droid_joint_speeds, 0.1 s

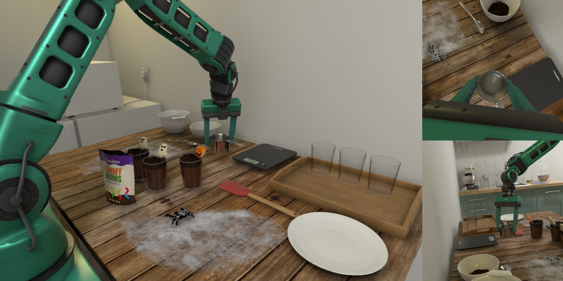R joints -10 31 -13 99 -29 36 144, 909 59 94, 19 28 -94, 82 -57 -1, 78. Camera 244 -617 427, 64 69 -33, 73 -69 -3

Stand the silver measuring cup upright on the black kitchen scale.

[0.30, 0.38, 0.07, -0.69, -0.25, 0.28, 0.11, 0.44]
